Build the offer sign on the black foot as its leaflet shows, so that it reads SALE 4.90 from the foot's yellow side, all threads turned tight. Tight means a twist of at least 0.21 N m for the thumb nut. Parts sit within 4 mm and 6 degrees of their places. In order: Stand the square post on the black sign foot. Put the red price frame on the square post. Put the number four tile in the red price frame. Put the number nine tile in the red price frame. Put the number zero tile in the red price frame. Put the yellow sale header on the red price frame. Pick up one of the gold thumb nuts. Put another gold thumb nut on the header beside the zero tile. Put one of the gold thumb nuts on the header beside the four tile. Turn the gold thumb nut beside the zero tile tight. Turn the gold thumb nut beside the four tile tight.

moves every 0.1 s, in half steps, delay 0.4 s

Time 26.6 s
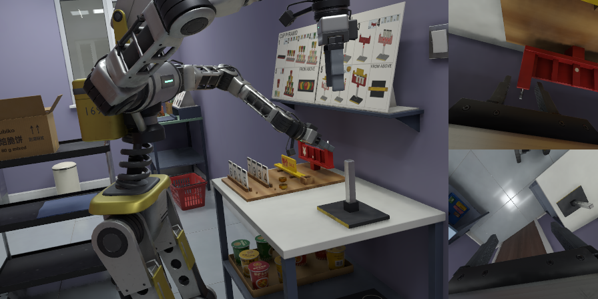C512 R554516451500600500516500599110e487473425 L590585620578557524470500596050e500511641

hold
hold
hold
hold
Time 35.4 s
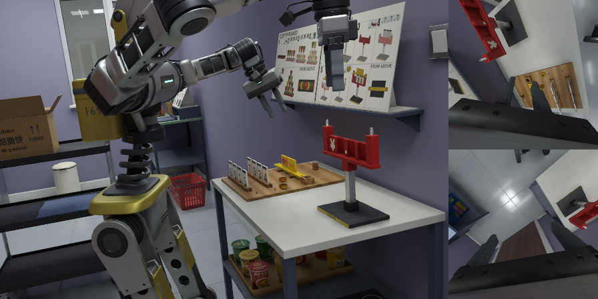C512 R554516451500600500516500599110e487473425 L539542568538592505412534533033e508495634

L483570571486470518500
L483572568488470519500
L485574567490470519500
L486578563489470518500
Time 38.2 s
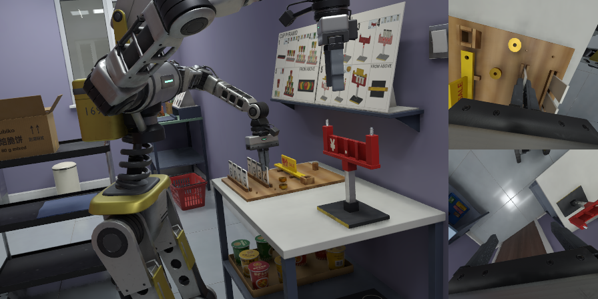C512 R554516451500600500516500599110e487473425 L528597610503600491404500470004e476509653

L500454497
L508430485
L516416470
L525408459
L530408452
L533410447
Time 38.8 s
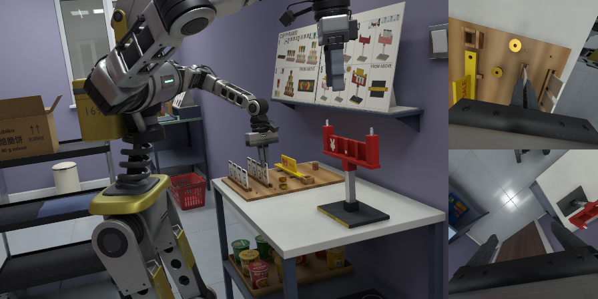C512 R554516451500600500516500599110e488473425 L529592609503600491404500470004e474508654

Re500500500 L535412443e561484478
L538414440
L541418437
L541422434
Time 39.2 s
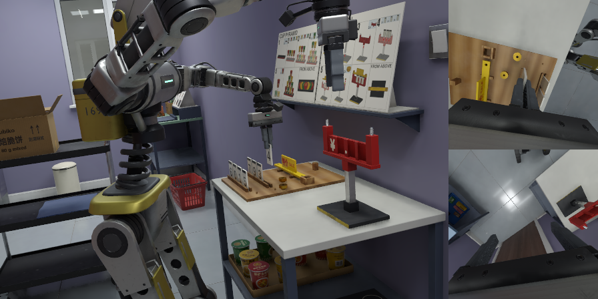C512 R554516451500600500516500599110e488473425 L533573601503600492404500470004e478507653

L544424432
L547428429
L548434428e567464437
L551440425e564462430
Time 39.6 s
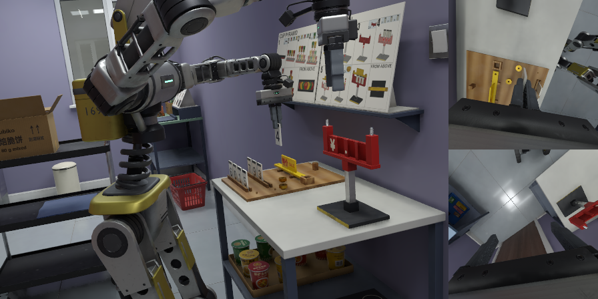C512 R554516451500600500516500599110e488473425 L541554588502600492404500470004e492503647

L554446422
L559454418
L562466416
L565484416
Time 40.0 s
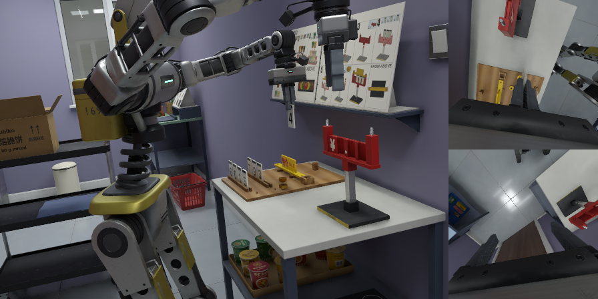C512 R554516451500600500516500599110e487473425 L551538573502600492404500470004e508497634

L566502418
L561528427
L552548441
L535558464
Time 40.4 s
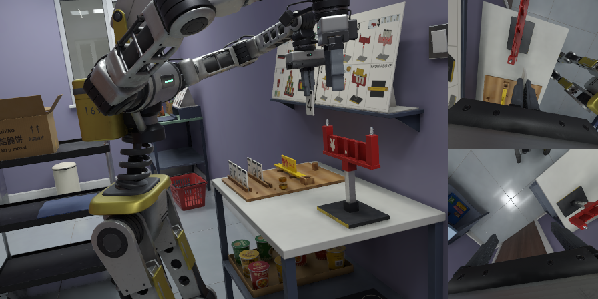C512 R554516451500600500516500599110e487473425 L564528555502600492405499470004e521490615

L521554481e507518481
L510534494
hold
hold
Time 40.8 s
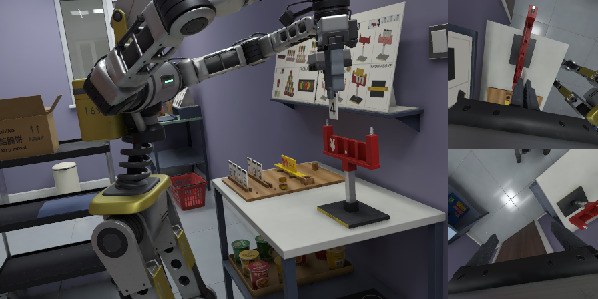C512 R554516451500600500516500599110e487473425 L577532539502600492404499470004e528491596

hold
L501508501
L501516501500502500500
L501518501
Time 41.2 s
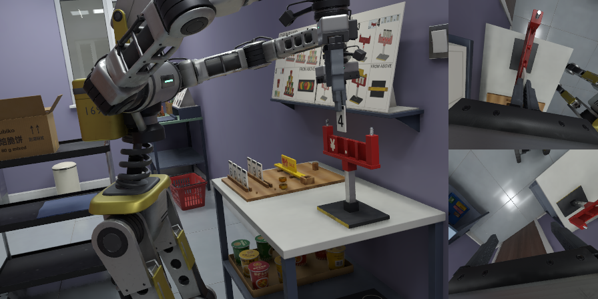C512 R554516451500600500516500599110e487473425 L579539536503600492404500470004e529494593

L500516500
L499516501
L499518501
L501522501
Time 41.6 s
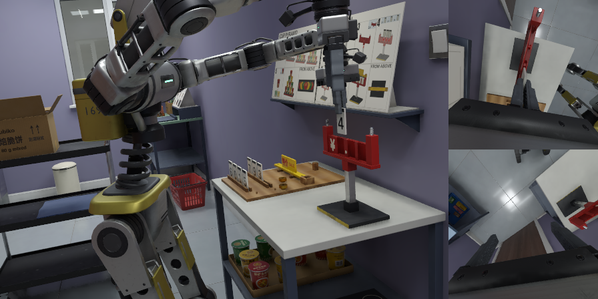C512 R554516451500600500516500599110e488473425 L580542536503600492404500471004e529495593

L501528501
L500532500
L500534500
L500532500
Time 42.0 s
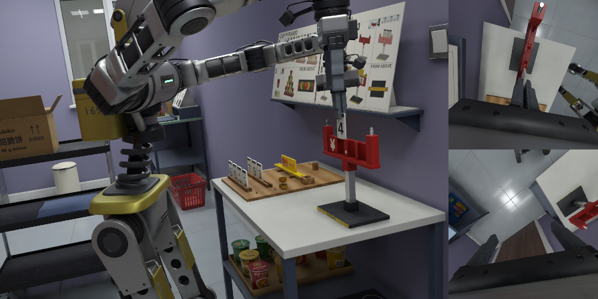C512 R554516451500600500516500599110e488473425 L579545537502600491404500471004e529497594

L500530500
L500522500
L500512500
L500506500
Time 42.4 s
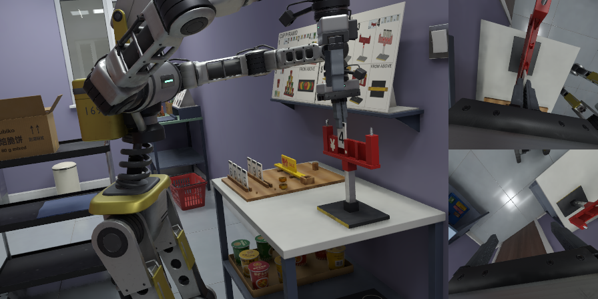C512 R554516451500600500516500599110e487473425 L580552537502600492404500471004e530500594

hold
hold
L500502500501500501523
hold
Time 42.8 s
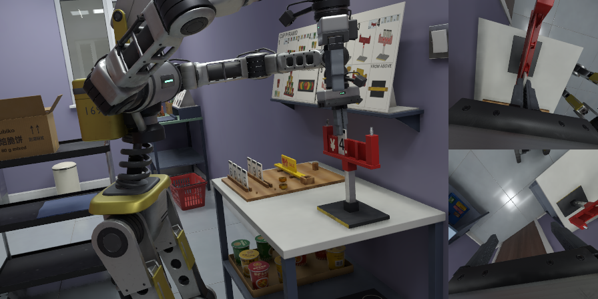C512 R554516451500600500516500599110e488473425 L580557537503600491404500471004e530503595

L499500499500500500500
hold
L500488500
L500468503
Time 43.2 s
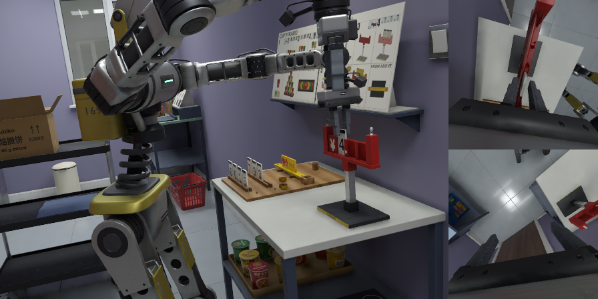C512 R554516451500600500516500599110e488473425 L580557537502600492404500471027e530503594

L495450510
L485438522e491466526
L471438542500500500506e483466553
L456446565e474476576
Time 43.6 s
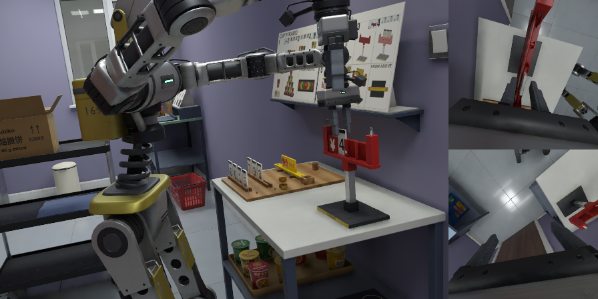C512 R554516451500600500516500599110e488473425 L580555537502600492404500471027e530502594

L447460582e466488589
L441476590e458494594
L439494594e447504597
L442508594e442510591
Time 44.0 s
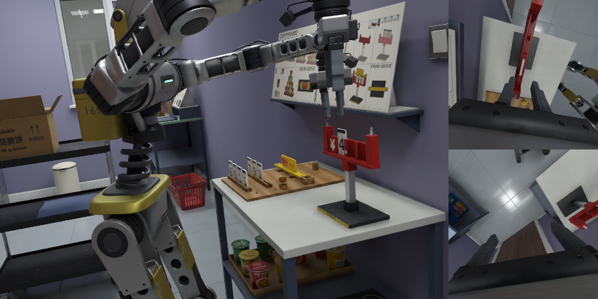C512 R554516451500600500516500599110e488473425 L575542543503600492404500471033e528496601

L442520594
L442528591
L444534590
L446540590
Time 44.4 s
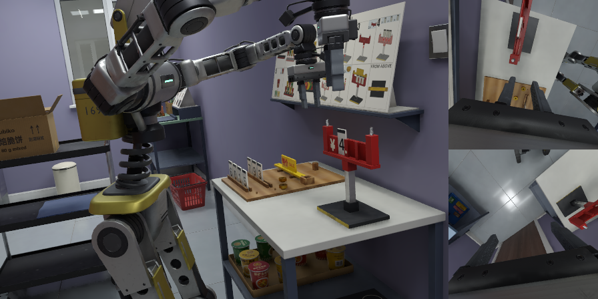C512 R554516451500600500516500599110e488472425 L564538561503600492404500471033e518495621

L448546589
L448550586
L451554584
L453556582
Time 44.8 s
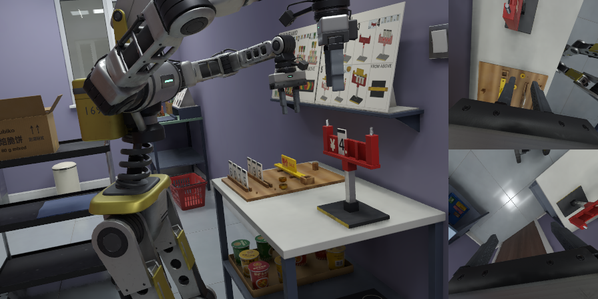C512 R554516451500600500516500599110e488473425 L550544583503600491404500471033e503499639

L454558581
L456562580
L457566578500498500500
L459568577e431504510
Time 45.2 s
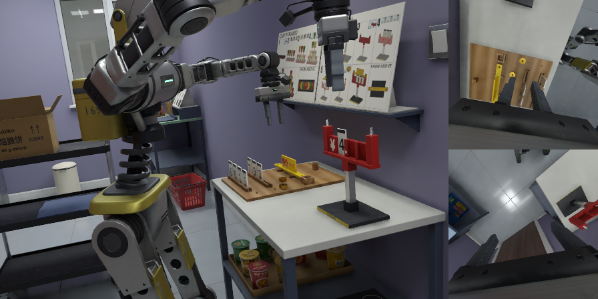C512 R554516451500600500516500599110e488473425 L540554600503600491404500471033e484504651

L460570576e442504506
Re503502500 L462574571e453502501
L468568560
L476556542
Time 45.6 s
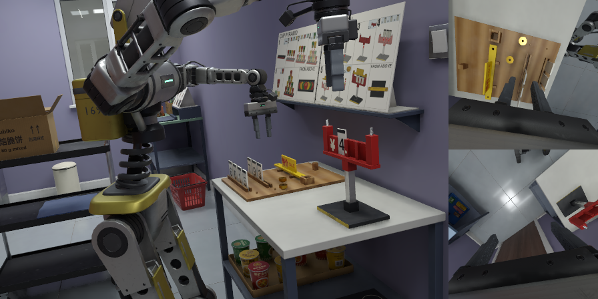C512 R554516451500600500516500599110e487473425 L529570619502600491404500471033e466505655

L486538526
L495516512
L499504501
hold
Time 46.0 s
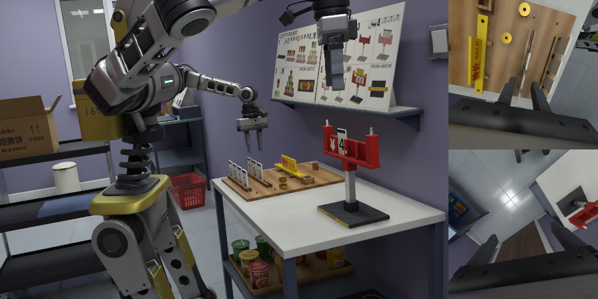C512 R554515452500600500516500599110e488473425 L522585633502600491404500470033e455506656

hold
hold
L501514499
L501530499
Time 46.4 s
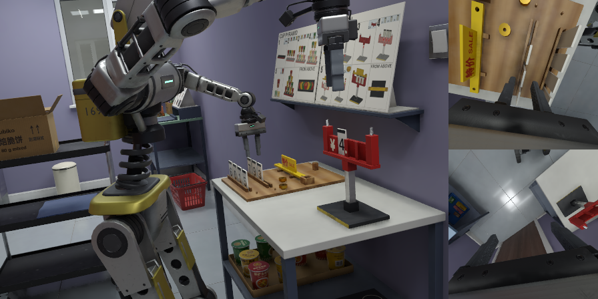C512 R554516451500600500516500599110e488473425 L520588636502600491404500470033e454505656

L500536500
L500532500
L500522500
L500512500
L500506500
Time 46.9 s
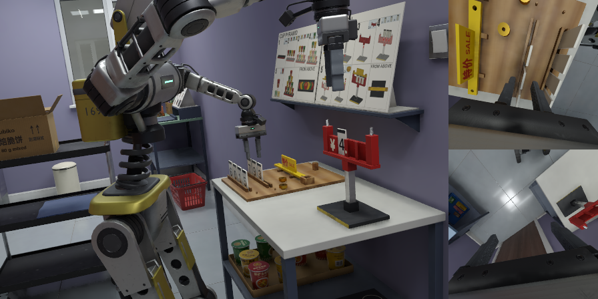C512 R554516451500600500516500599110e488473425 L520592635502600491404500470033e456505656

hold
hold
L500500500500500500467
hold
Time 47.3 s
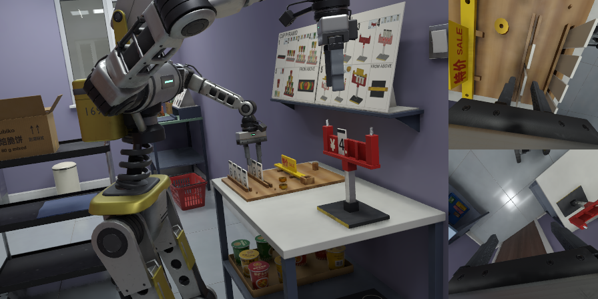C512 R554516451500600500516500599110e488473425 L520597635502600491404500470033e459506656

hold
hold
hold
hold
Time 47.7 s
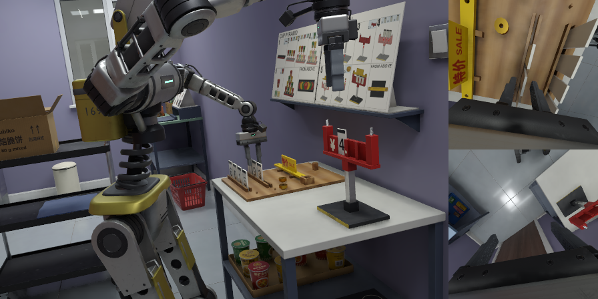C512 R554516451500600500516500599110e488473425 L520597635502600491404500470030e459506656

L500478500
L501454501
L508428501
L518410503501500501500
L530402500504500502500e501504501
L537400497e517508501
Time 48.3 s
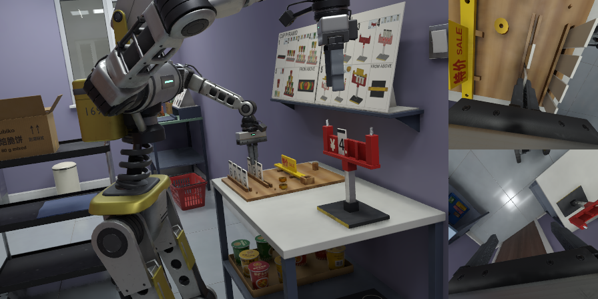C512 R554516451500600500516500599110e488473425 L521595635502600491404500470004e458505656

L546402491e535506501
L551406485501500501500
L554410473504500502500
L557414465
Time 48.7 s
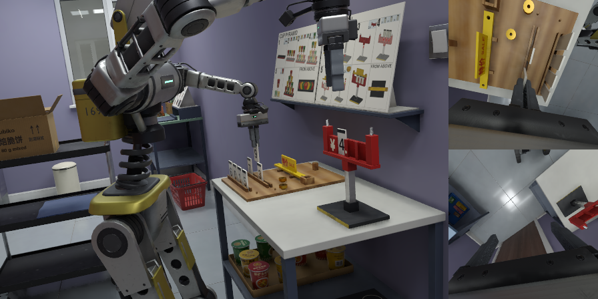C512 R554516451500600500516500599110e488473425 L524577636502600493405500470004e455505656

L559418455
L557426447501500501500
L556434437
L555440430e584476465
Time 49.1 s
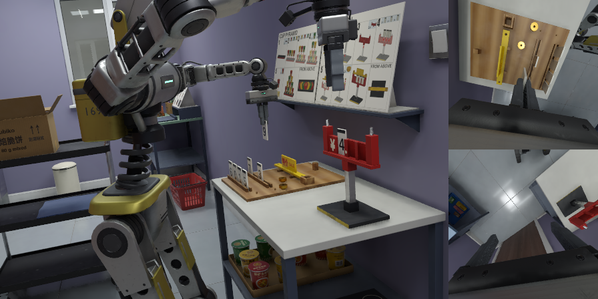C512 R554516451500600500516500599110e488473425 L535556632502600494405500470004e465505655

L554446422501502499500e582470460
L553452418
L551462412
L548468407
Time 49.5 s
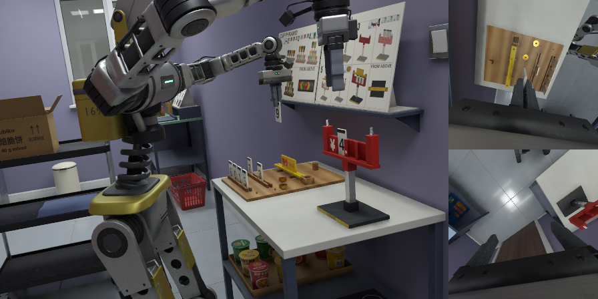C512 R554516451500600500516500599110e488473425 L547539621501600496405499470004e483503651

L545474404
L541478402
L540486400
L539490399499500499500e550478426
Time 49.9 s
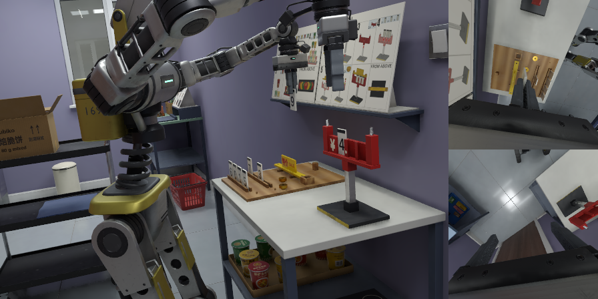C512 R554516451500600500516500599110e488473425 L559529603501600496404500471004e500497641

L534496397
L532498394496500498500
L532504394
L529510394
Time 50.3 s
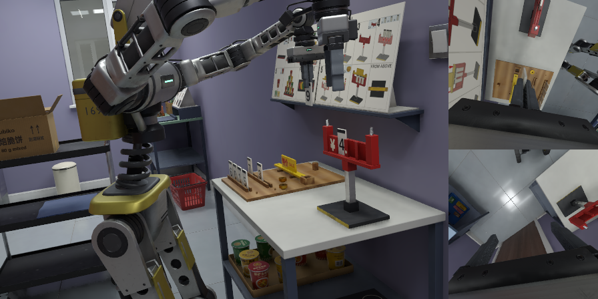C512 R554516451500600500516500599110e488473425 L568524581501600496404500471004e515493626

L526516394497500497500
L525520395
L522526398496500498500e515500409
L519532403496500498500
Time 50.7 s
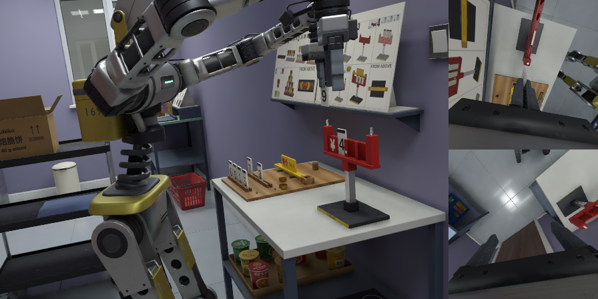C512 R554516451500600500516500599110e488473425 L576524559501600495404500471004e524490608

L514534429
L508534455
L505520479
hold
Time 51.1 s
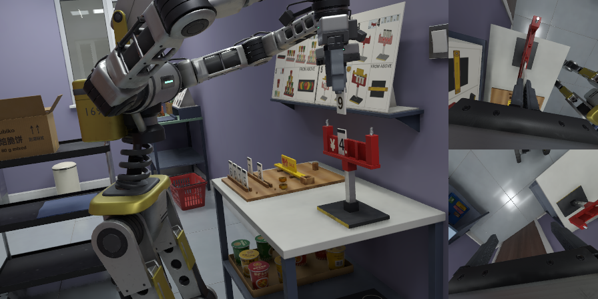C512 R554516451500600500516500599110e488473425 L581528535502600493404500471004e529491587

hold
L499500501
hold
L500504500
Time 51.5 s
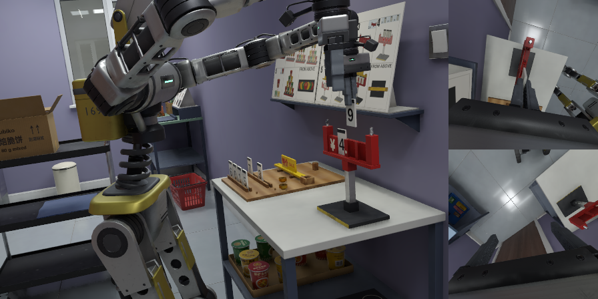C512 R554516451500600500516500599110e488473425 L583534524503600492404500471004e530493576

L501518501
L501534501
L501540501497500500500
L500536500
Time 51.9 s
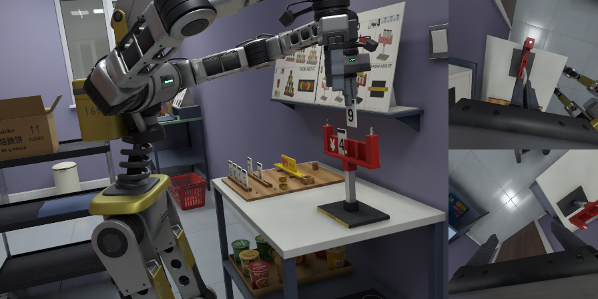C512 R554516451500600500516500599110e488473425 L583534524503600492404500471004e530493577

L500526500
L500522500
L500524500
L500528500
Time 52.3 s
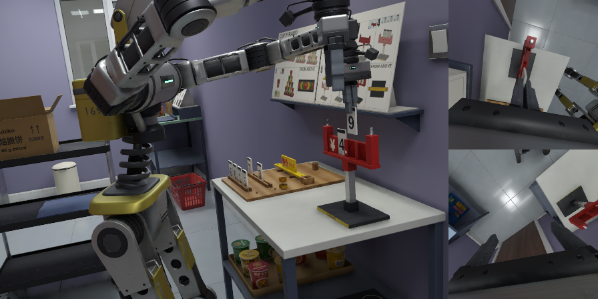C512 R554516451500600500516500599110e488473425 L583541524503600491404500471004e530497578

L500532500
L500532500
L500532500
L500532500
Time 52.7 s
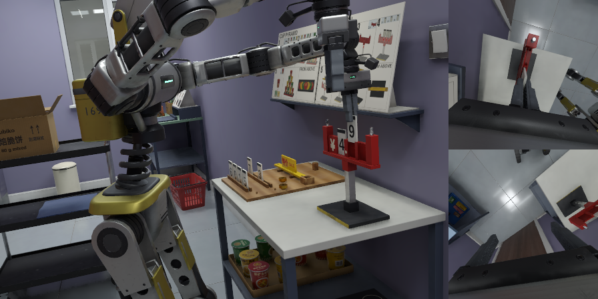C512 R554516451500600500516500599110e488473425 L583545524503600491404500471004e531500579

L500522500
L500512500
hold
hold
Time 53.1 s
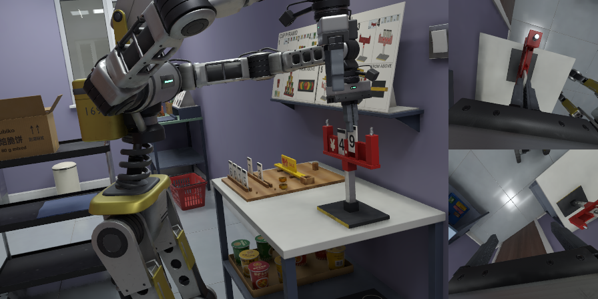C512 R554516451500600500516500599110e488473425 L583553524503600491404500471004e531504580

L500502500500500500523
hold
hold
hold
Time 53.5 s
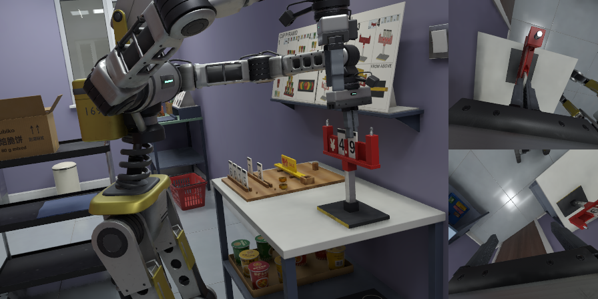C512 R554516451500600500516500599110e488473425 L583557524503600491404500471004e531505580

L501496501
Re500500500 L500480503e500482500
L498460504
L494444514
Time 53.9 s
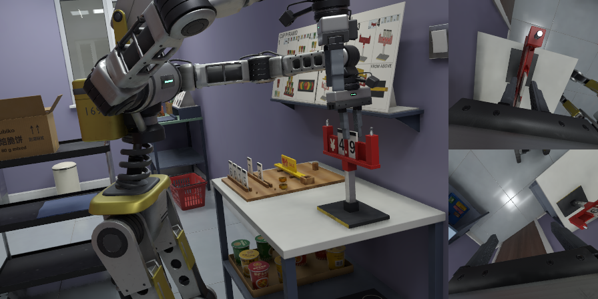C512 R554516451500600500516500599110e488473425 L583557524503600491404500471027e531506580

L484438527500500500506
L473444551
L462456571497500500500
L452470585
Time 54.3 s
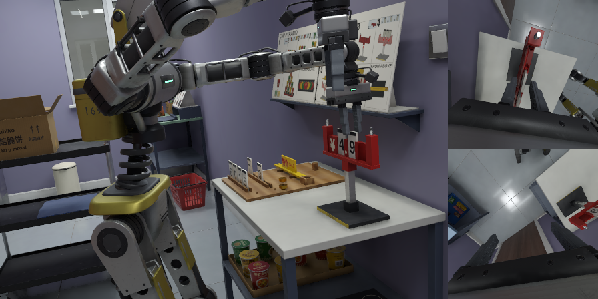C512 R554516451500600500516500599110e488473425 L583552525503600491404500471027e531502581

L446482590497500500500e468498611
L441496590497500500500e460500608
L441506590496500501500
L439512588
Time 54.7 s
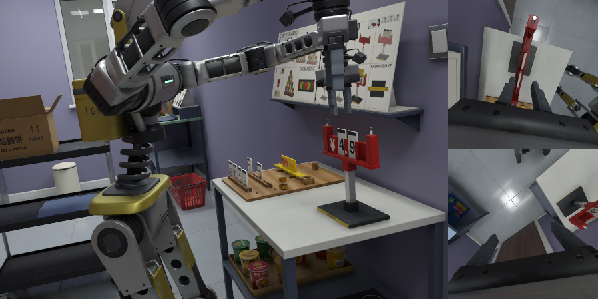C512 R554516451500600500516500599110e488473425 L578540535504599490404500471033e529498594

L438518587497500500500
L437524585497500500500
L438526584496500501500
L437530583
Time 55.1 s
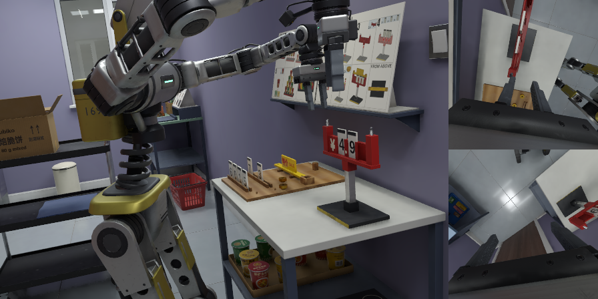C512 R554516451500600500516500599110e488473425 L566539554505599487404501471033e521498618

L436534581497500500500
L436538578497500500500
L437538577497500500500
L437542574497500500500
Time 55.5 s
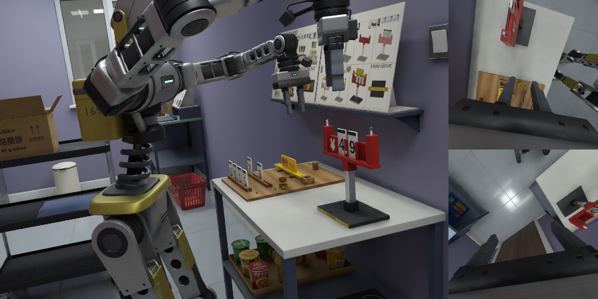C512 R554516451500600500516500599110e488473425 L552543573505599484404501470033e505503637

L437544574496500501500
L436546573
L436550570497500500500
L438552569496500498500e396492504
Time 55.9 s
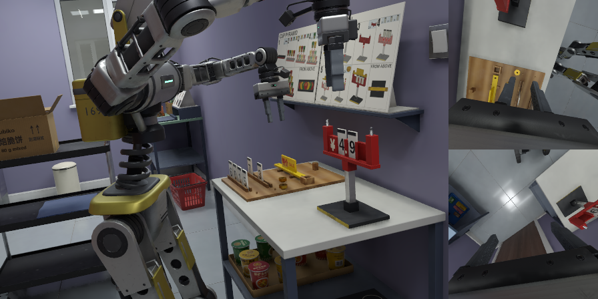C512 R554516451500600500516500599110e488473425 L538551591506598482404501470033e484505651

L438554569e405494496
L438558566497500500500e414490491
L440562562497500500500e423484488
L441566557497500500500e440488486
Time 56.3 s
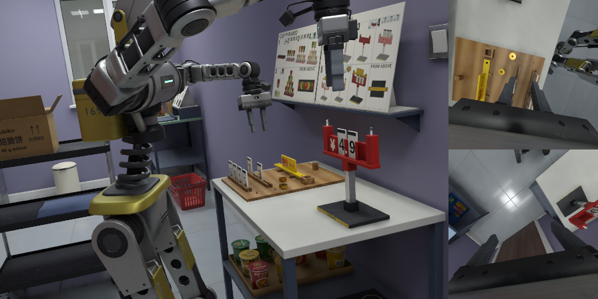C512 R554516451500600500516500599110e488473425 L524561606506598480405500470033e460504656

L446568553497500500500e453490489
L459562539e475500493
L476548521e493502498
L490528509
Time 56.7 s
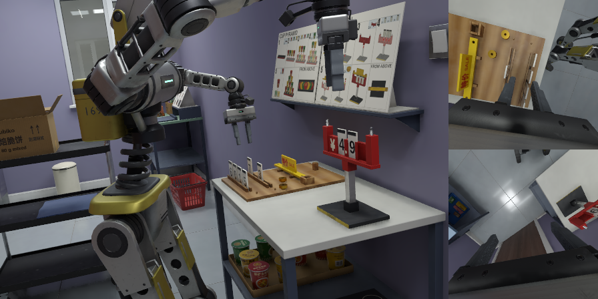C512 R554516451500600500516500599110e488473425 L511574621507597477404500470033e440501654

hold
hold
hold
L500500500
